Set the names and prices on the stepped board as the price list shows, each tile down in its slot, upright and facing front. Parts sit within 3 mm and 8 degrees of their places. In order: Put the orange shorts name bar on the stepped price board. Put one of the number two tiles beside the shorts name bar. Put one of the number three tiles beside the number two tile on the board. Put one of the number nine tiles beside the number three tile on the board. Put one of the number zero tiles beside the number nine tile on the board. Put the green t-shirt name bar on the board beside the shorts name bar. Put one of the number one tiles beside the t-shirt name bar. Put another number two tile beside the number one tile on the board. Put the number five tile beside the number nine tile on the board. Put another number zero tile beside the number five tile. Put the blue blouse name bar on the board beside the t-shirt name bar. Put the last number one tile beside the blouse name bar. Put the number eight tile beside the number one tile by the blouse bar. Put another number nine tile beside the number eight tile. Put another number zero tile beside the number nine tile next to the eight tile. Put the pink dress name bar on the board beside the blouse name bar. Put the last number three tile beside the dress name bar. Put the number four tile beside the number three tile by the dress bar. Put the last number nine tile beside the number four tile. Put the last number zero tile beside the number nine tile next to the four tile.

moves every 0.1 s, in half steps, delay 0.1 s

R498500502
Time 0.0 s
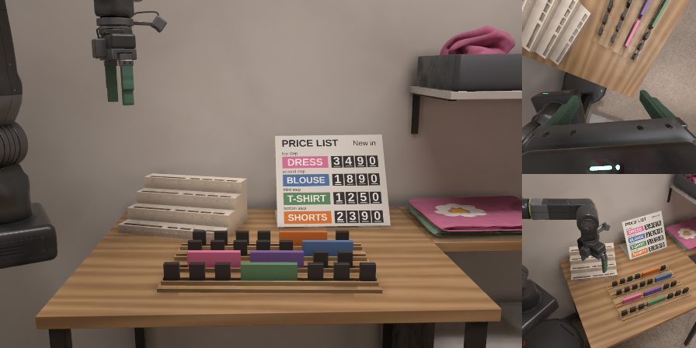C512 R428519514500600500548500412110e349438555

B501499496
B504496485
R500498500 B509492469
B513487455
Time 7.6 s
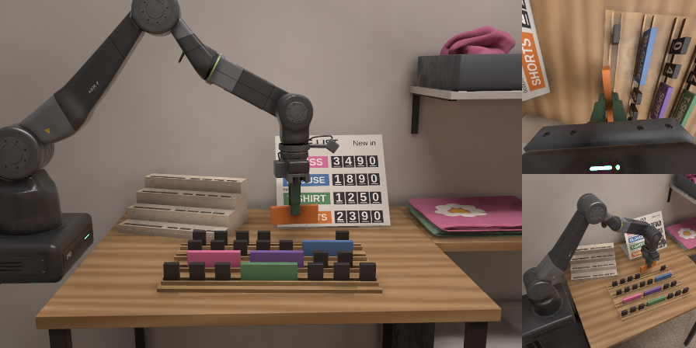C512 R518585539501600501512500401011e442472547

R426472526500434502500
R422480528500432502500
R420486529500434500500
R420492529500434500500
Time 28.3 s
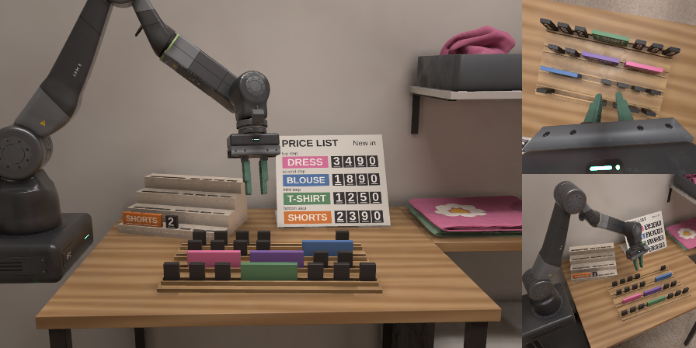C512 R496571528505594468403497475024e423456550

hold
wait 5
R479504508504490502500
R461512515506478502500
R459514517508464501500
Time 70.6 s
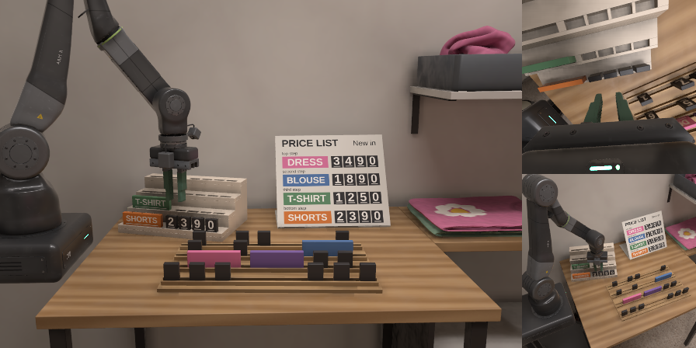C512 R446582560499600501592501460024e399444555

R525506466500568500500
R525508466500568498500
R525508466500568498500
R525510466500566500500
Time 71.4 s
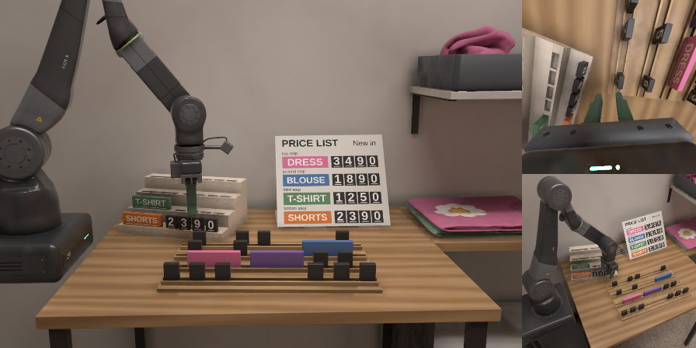C512 R458586544500600500511500401024e410449550

R516526477500516500500
R509530485
R503522494
R500508498500500498500
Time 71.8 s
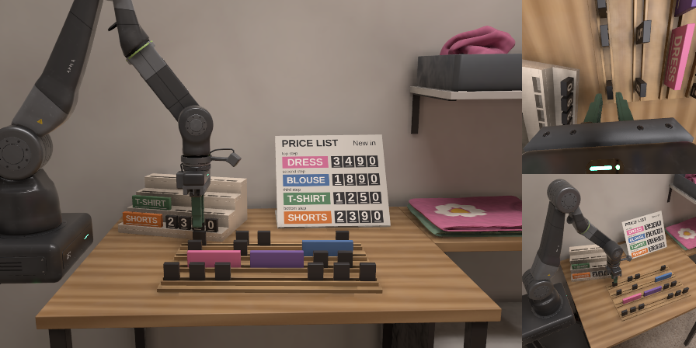C512 R462592539499600500496500400024e418452548

hold
hold
hold
hold
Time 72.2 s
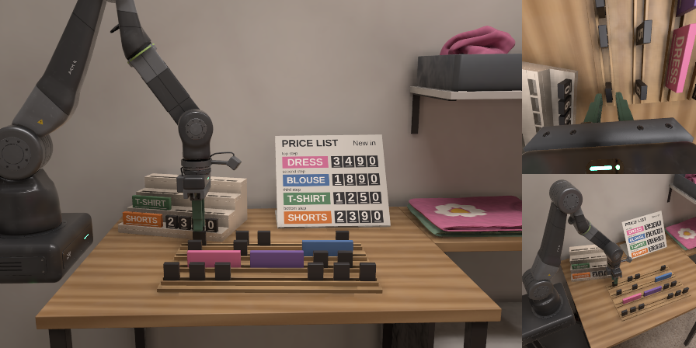C512 R463593539500600500496500400024e419453548

hold
R498498500
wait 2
R498516500
R498534500
R498534500
R498522500500500500476
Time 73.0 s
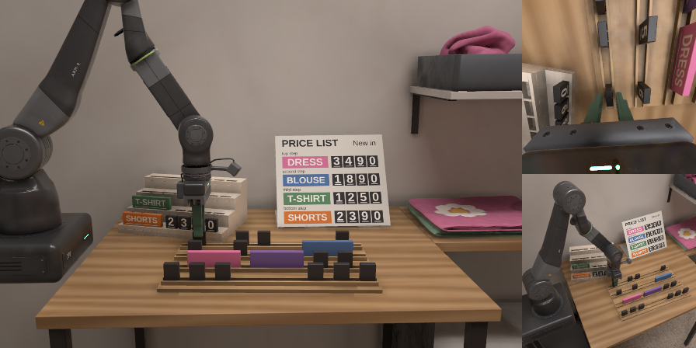C512 R462597539500600500496500400024e422455549

R498510500
hold
hold
hold
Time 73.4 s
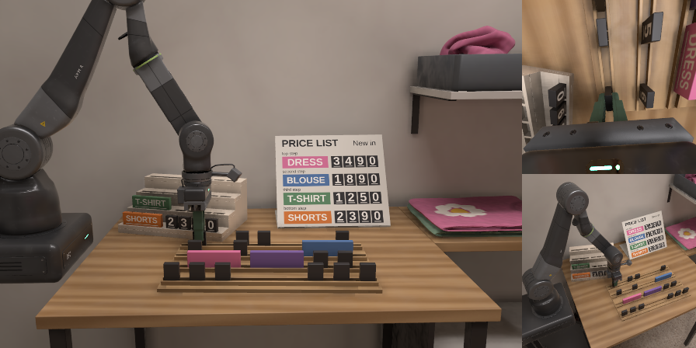C512 R463600539500600500496500400011e425457549

hold
R498496500
R498482500
R498464500
R496460502500490500500
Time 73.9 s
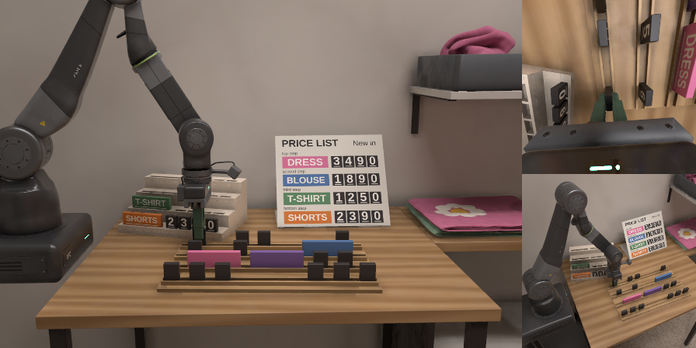C512 R463597539500600500496500400011e424456549

R495464508500478500500
R493470517500462500500
R490474523500450500500
R488478525500440500500
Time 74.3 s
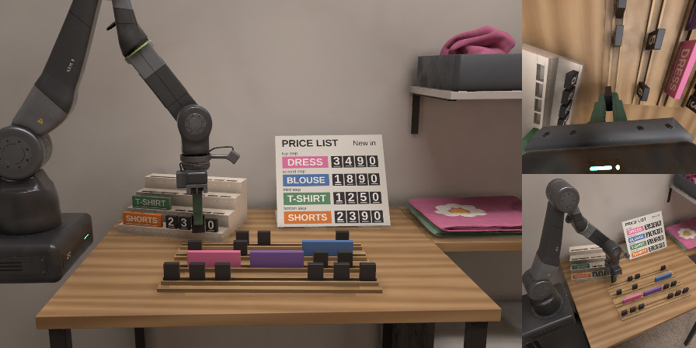C512 R462591541500600500513500401011e416452549

R488482527500436500500
R486484529500434500500
R486484529500432500500
R486486529500432500500
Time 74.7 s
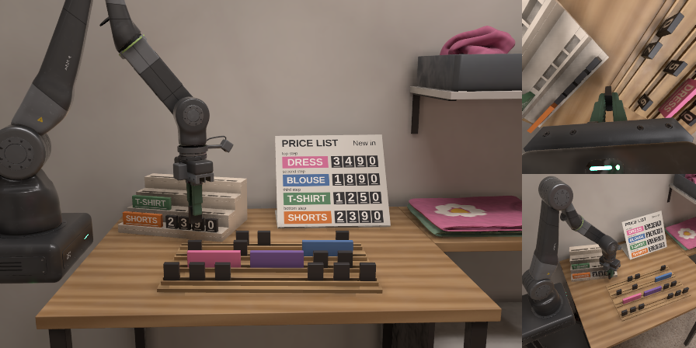C512 R459587547500600500556500417011e411449551

R487488531500432500500
R487488531500432500500
R487490531502432500500
R486490529502434500500
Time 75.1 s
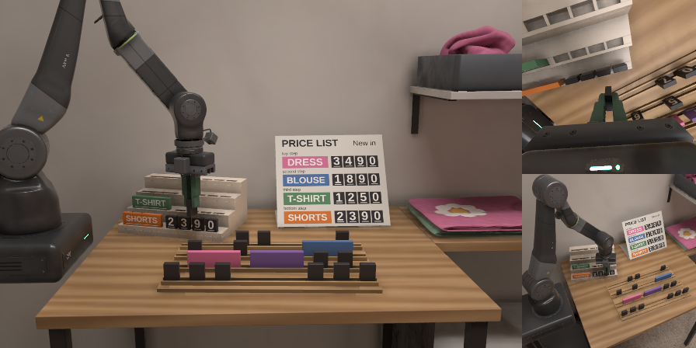C512 R457584554500600500590500456011e406447554

R487490531500434500500
R487492531500432500500
R487494531500432500500
R487494531500432500500
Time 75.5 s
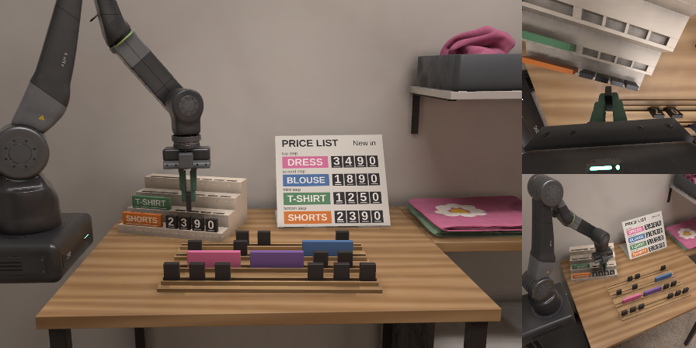C512 R454582561500600500599500512011e403446556

R487494531500432500500
R487496531500434500500
R487496533502434500500
R487498533502432500500
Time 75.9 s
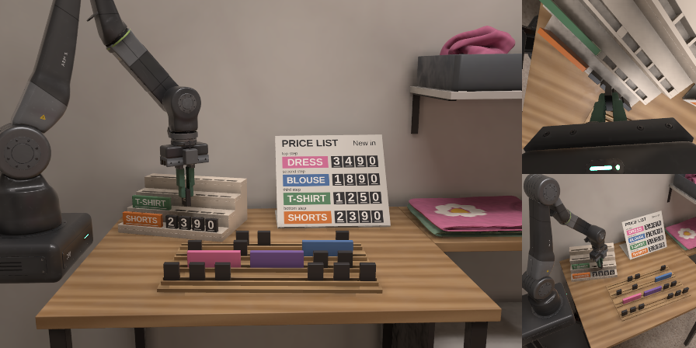C512 R451581569500600500581500558011e400446559

R487500531500432500500
R487502531500438500500
R487506531500448500500
R488512529502462500500
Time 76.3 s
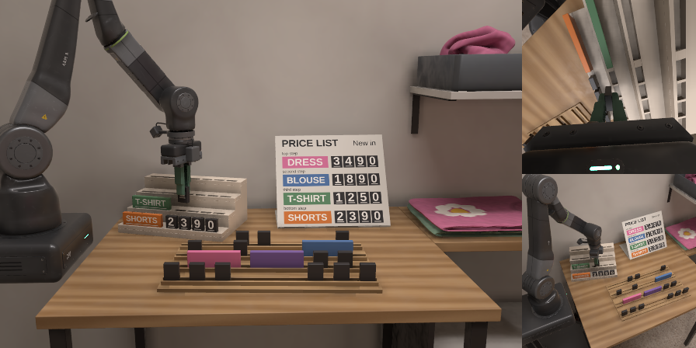C512 R449581575500600500549500587011e399446562

R488516525502474500500
R491520515500486500500
R497520506
R500514500
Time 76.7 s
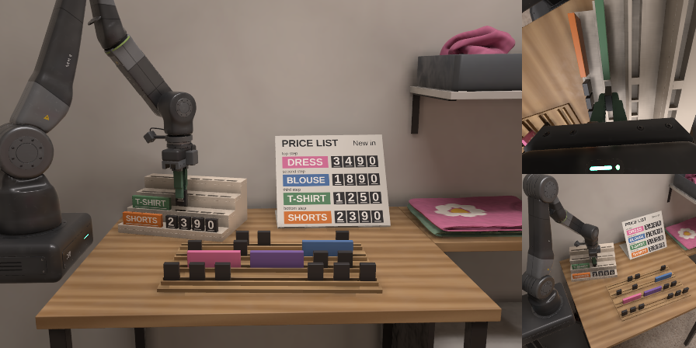C512 R447585580500600500529500596011e400447566

hold
hold
hold
R496498500
R492500501
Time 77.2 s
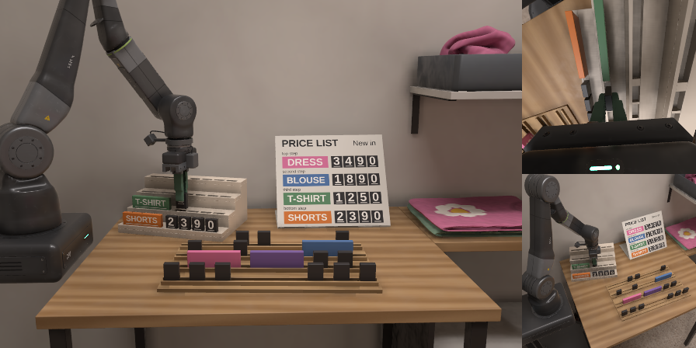C512 R447587580500600500529500596011e402448567

R492504501
R494506500
R496510498
R498510498
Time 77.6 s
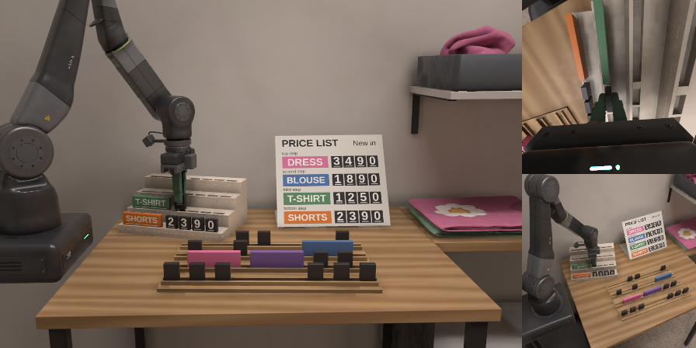C512 R446587581500600500529500596011e401448568

R500510498
R500512500
R500512500
R500506500
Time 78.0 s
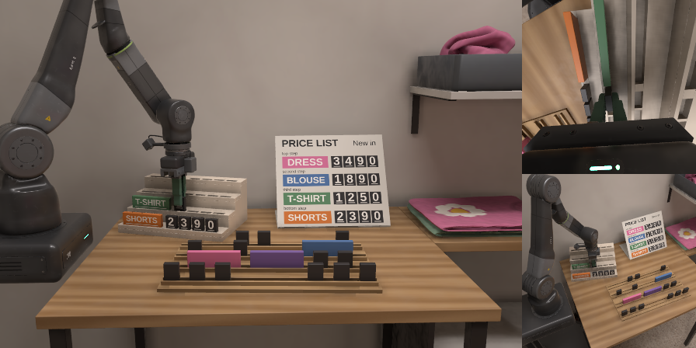C512 R445590580500600500529500596011e403450569

hold
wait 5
R500500500500500500513
hold
hold
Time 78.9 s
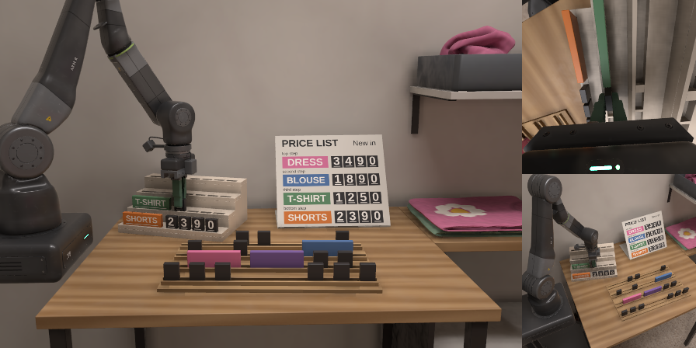C512 R445591580500600500529501596011e404450570

hold
R498498498
hold
R498492498
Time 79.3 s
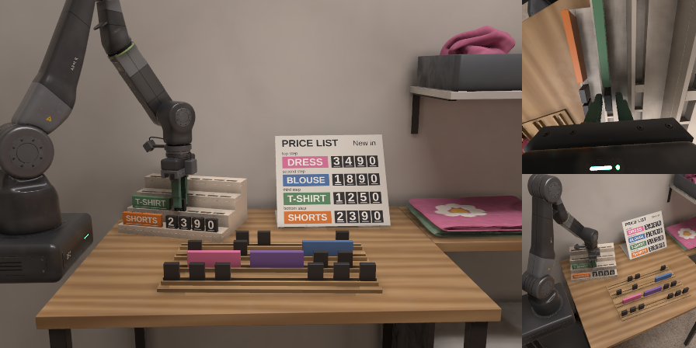C512 R446591581500600500529500596024e404450570

R498472498
R505456492
R520450472
R536456455502504500500
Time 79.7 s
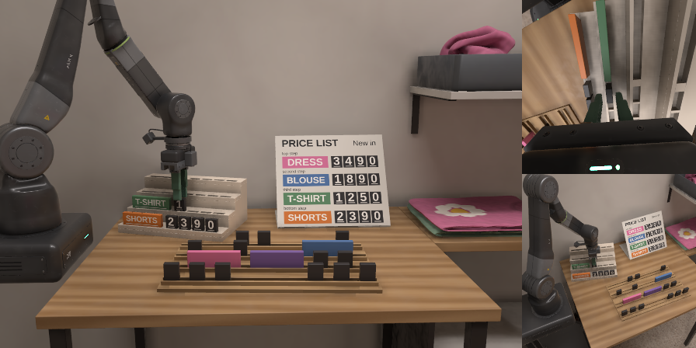C512 R446584579500600500529500596024e400447566

R547466442500514500500
R551478438500526500500
R553484437500540500500
R553488435498554500500
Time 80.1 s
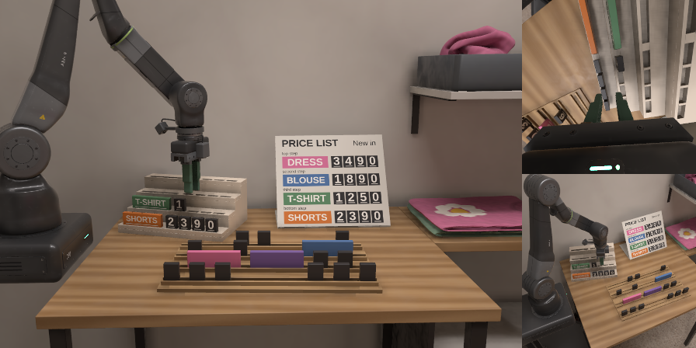C512 R457578567500600501543499591024e400446558

R553490433498562500500
R553492435498566498500
R553494435500568498500
R553496435500568500500
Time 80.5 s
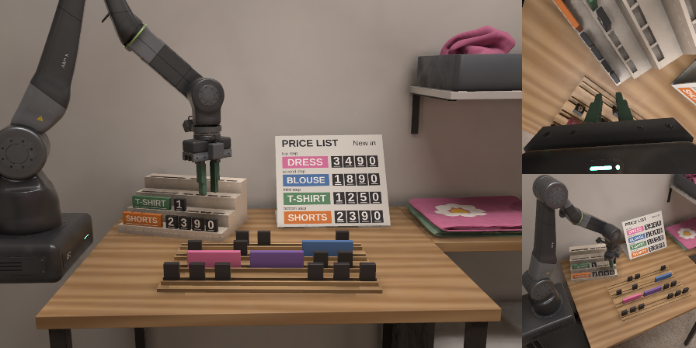C512 R467576555500600500575500566024e406447553

R553498435500568500500
R553498435498566500500
R551498436498566500500
R553500435498568500500
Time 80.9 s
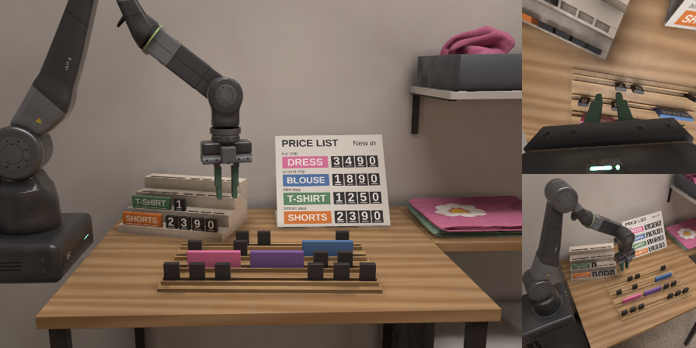C512 R479576541499600501598500521024e415450547

R553502435500568498500
R551502438500568498500
R551502438500568500500
R553504435498566500500
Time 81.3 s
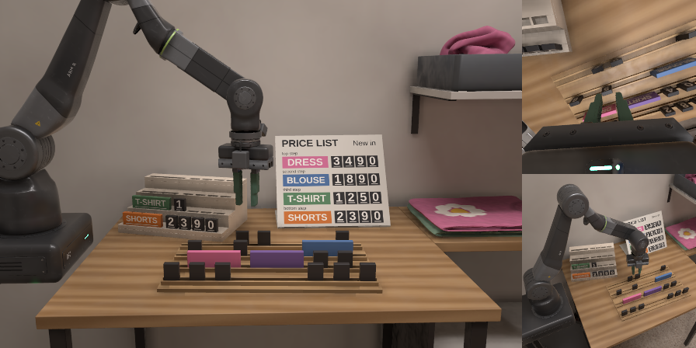C512 R491576527500600501596500470024e423455541

R553508435498566500500
R551508438500568500500
R551510438500568498500
R551512438500568498500
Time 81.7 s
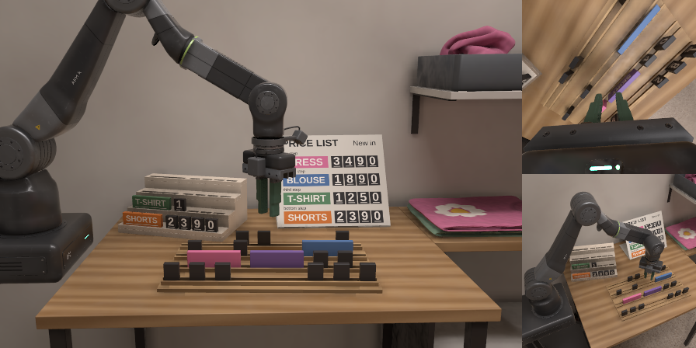C512 R504578511499600501564501423024e432462534

R551514438500568500500
R551516438500564500500
R549522440498558500500
R548528444498550498500
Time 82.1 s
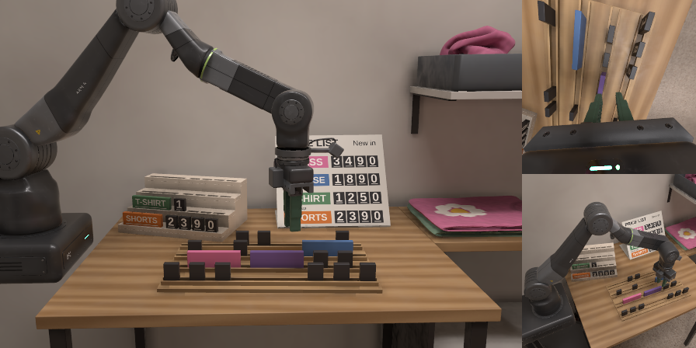C512 R515582498499600501520501402024e441471527

R544536448500536498500
R533540459500522500500
R518540476
R505530492500502498500
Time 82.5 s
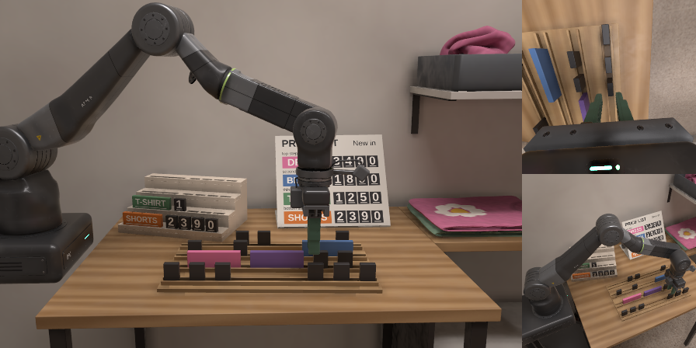C512 R524590488499600501496500400024e450483521

R500514498
hold
R498498502
hold
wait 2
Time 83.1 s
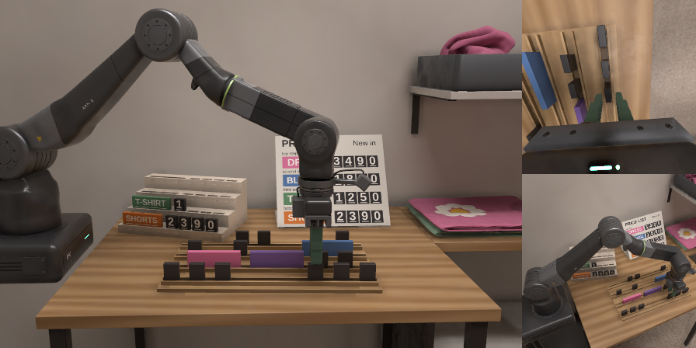C512 R524593487500600501496501400024e452486520

R498496502
hold
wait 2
R498516502
R498534502
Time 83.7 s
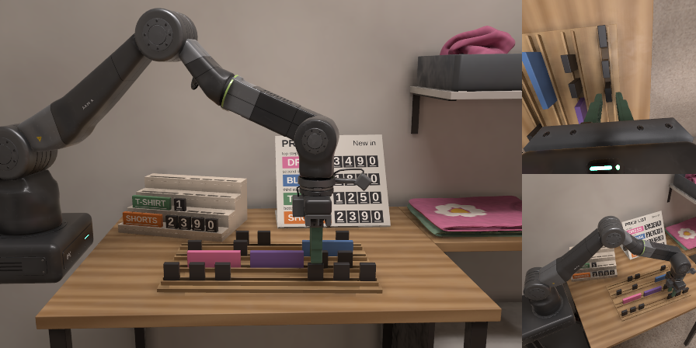C512 R524593487500600501496501400024e452486520

R498534502
R498522502498500500476
R496510502
hold
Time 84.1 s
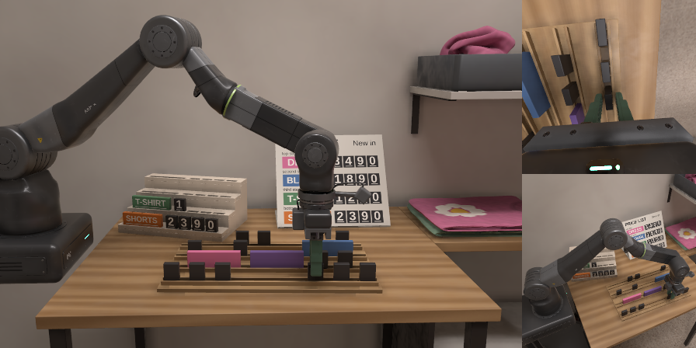C512 R524600487500600500496500400024e454489520

hold
hold
hold
R500494500
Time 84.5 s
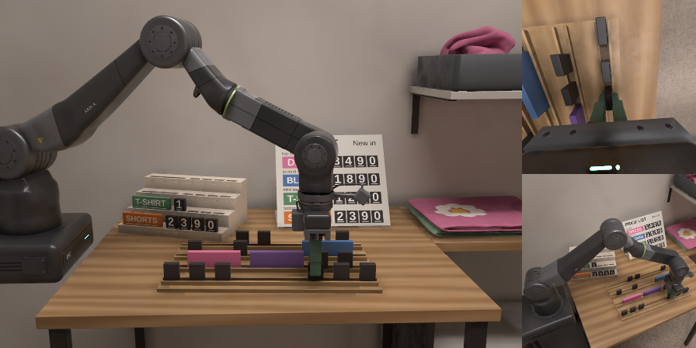C512 R524600487500600500496500400011e454489520

R500480500
R496462504500498500500
R484448519500490500500
R469442539500478500500
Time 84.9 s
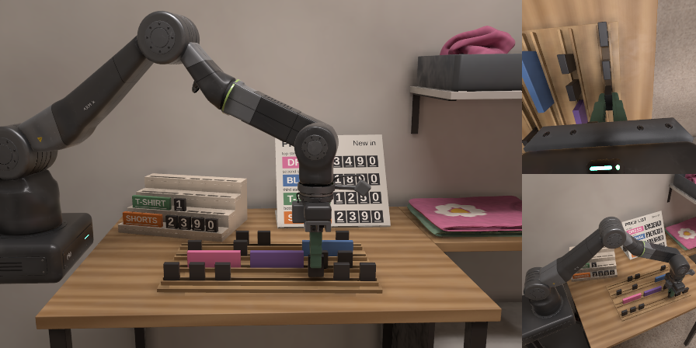C512 R524595488500600500498500400011e453487520

R458450554500464500500
R453464562500450500500
R449474566500440500500
R447476569500434502500
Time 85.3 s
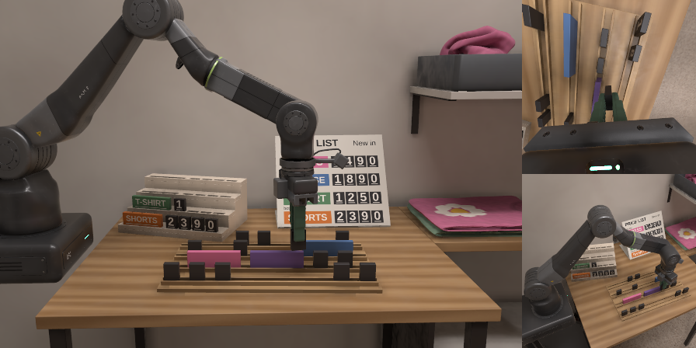C512 R515585499500600500528500404011e445475526

R447478567500434502500
R447482567500434500500
R447484569500432500500
R445486569500432500500
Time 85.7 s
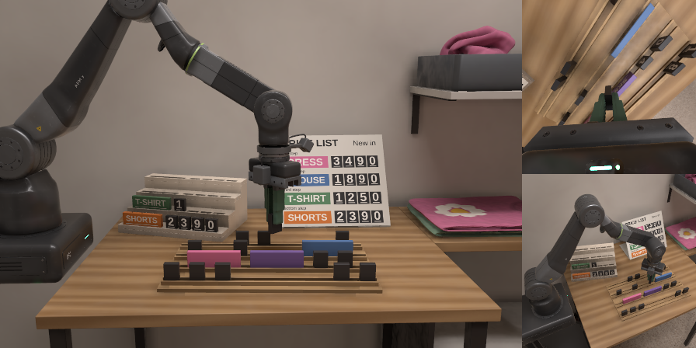C512 R505582512500600500566500425011e436465534

R445488569500432502500
R447490569502432502500
R447490569502432500500
R447490567500432500500
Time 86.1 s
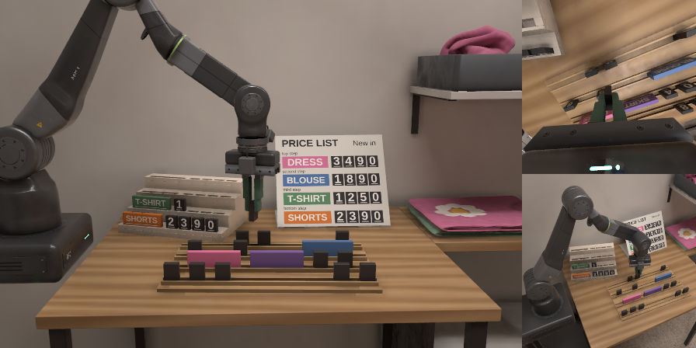C512 R493579529500600500596500474011e427458541

R445492567500434500500
R445496569500434500500
R445496569500432500500
R447496569500432500500
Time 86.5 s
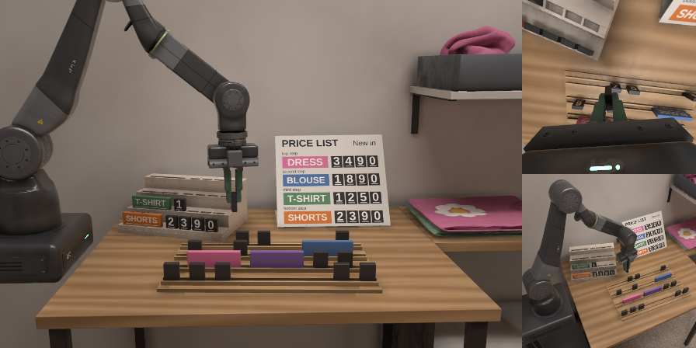C512 R483578542500600500598500518011e418453548

R447498567502432502500
R447500567502432502500
R445502569500434500500
R445506569500434500500
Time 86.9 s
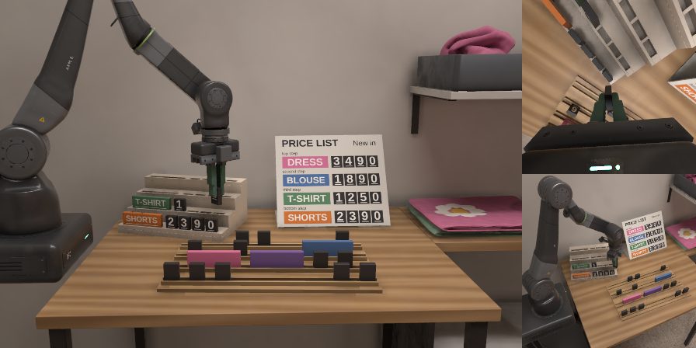C512 R470578558500600500573500569011e411449554

R445510567502440500500
R447514565502448500500
R454522556502460500500
R464528545500474500500
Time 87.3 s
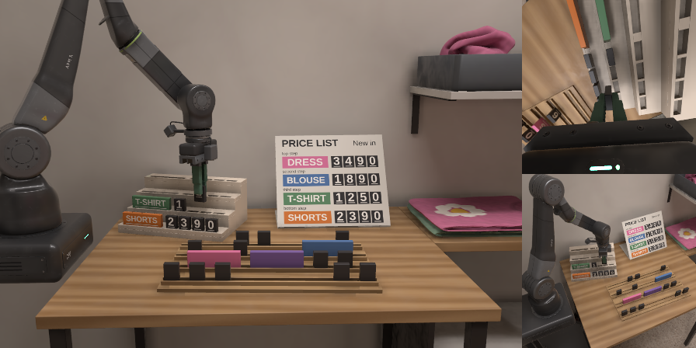C512 R459581573500600500537500593011e405448561

R478528526500488502500
R491524511
R498514500502500500500
hold
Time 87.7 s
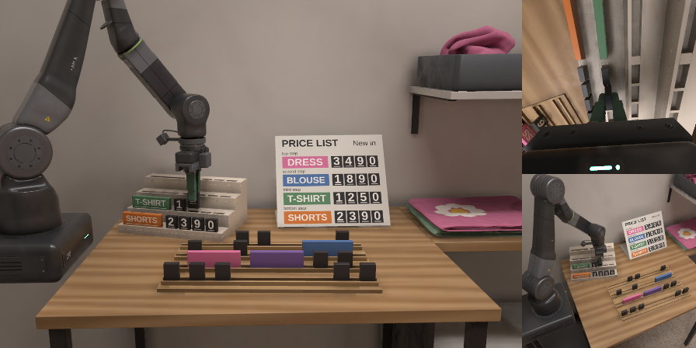C512 R455587578499600500529500596011e406450566

hold
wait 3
R500500498
R500500496
hold
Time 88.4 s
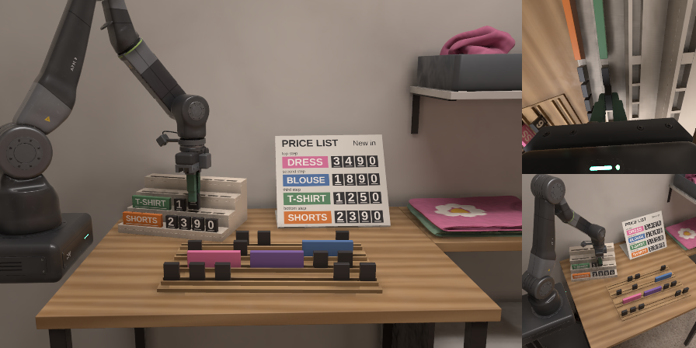C512 R455587578500600500529500596011e406450566

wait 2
R498500500
R494500500
R492504501
R494506498
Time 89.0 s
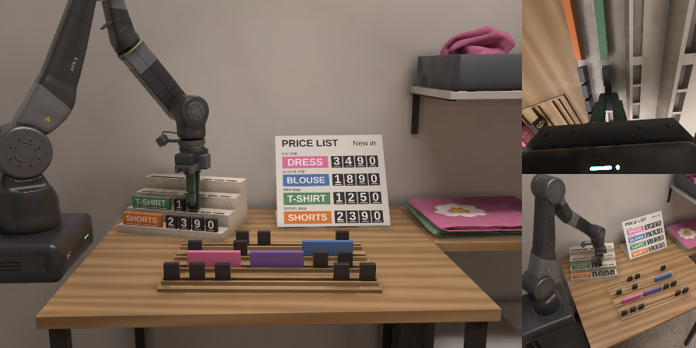C512 R455587578500600500529500596011e406450566

R498510498
R500510500
R498510500
R498510500
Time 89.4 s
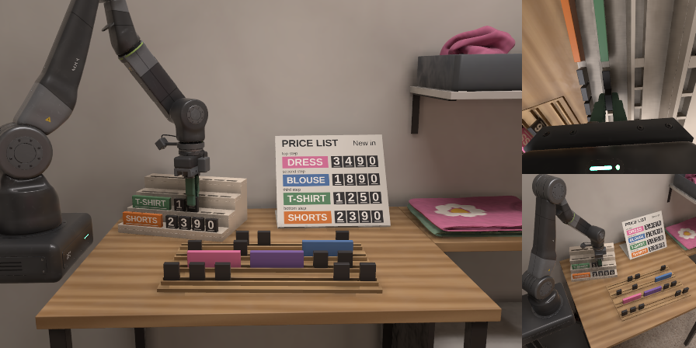C512 R454589578500600500529500596011e408451567

R500510500
R500506498
hold
R500500500
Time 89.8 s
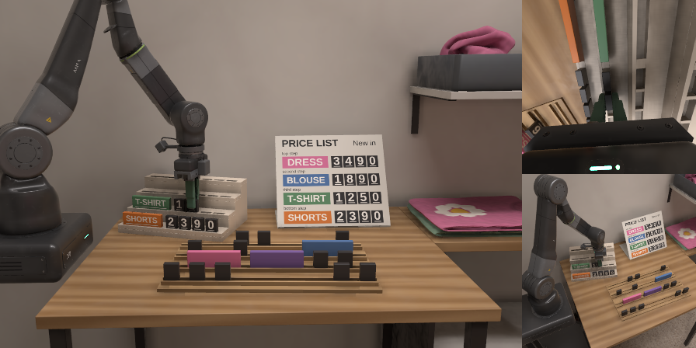C512 R454591578500600500529500596011e409452568

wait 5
R500500498500500500513
hold
hold
hold
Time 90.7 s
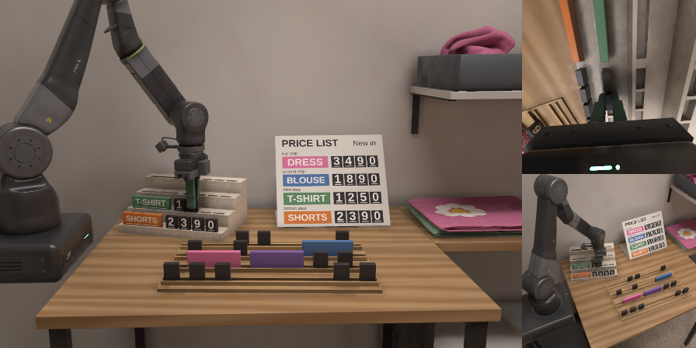C512 R454591578500600500529500596017e409452568

R498498500
hold
R498488498
R498468498
